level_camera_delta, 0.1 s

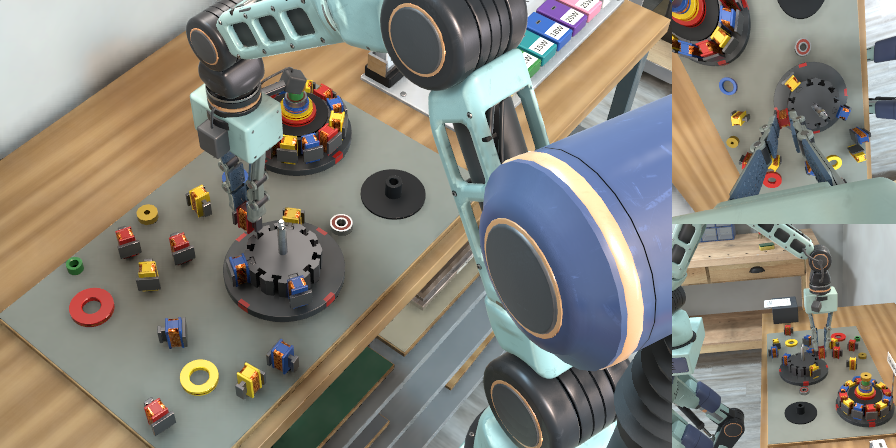R -115 991 855, 1 100 0, 77 0 -64, 19. Base. Camera 1106, 0 77 64, 100 0 0

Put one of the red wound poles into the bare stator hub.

R500502500498500499481 B500500500
